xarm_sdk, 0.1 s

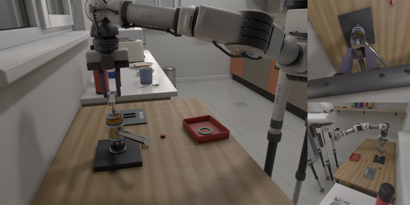R 844 -178 210, -1 0 -100, -95 31 1, 27. Base. Camera 1010 450 413, -40 -85 -35, -90 44 -5
arm.set_servo_cartesian([844.0, -178.0, 210.4, 179.7, -0.2, -108.1])
arm.set_gripper_position(208)
base.move(0.0, 0.0, 0.0)

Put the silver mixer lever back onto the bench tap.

arm.set_servo_cartesian([845.3, -178.5, 210.2, 179.9, -0.2, -108.1])
arm.set_gripper_position(0)
base.move(-0.2, -0.1, 0.0)
